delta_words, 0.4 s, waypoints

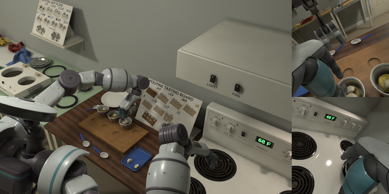R 200 922 784, 0 100 -1, 97 0 25, 119, tips 21 -14 152, 30 130 154, 6 130 155. L -147 1131 1368, -13 99 1, 56 7 83, 5, tips 21 -40 153, 24 -76 154, 9 -54 89. Camera 1248, 0 58 81, 100 1 0

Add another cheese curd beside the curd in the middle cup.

R left 1 up 1 tipaway 0t500500500 L up 13 near 1 tipaway 4 tipright 3 open 1t501501500i499500500m500500504
